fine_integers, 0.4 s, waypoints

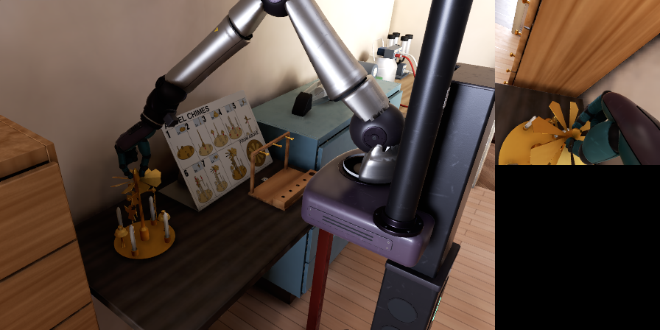R 569 274 221, 0 0 -100, 49 87 0, 4, tips 16 34 124, 16 60 125, 7 45 62, -10 43 56, -22 42 51. Base. Camera -196 796 740, 53 -69 -49, -79 -62 2
56900,27385,22090,-7892,-30404,-28,384,1556,3359,12443,1556,6018,12508,687,4467,6243,-1011,4321,5560,-2194,4215,5082,0,0,0

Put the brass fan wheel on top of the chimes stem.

56808,27304,23985,-7893,-30406,-31,2417,1546,1412,12468,1577,7880,12529,687,4367,6743,-1011,4121,5960,-2094,4015,5382,-9,-14,0
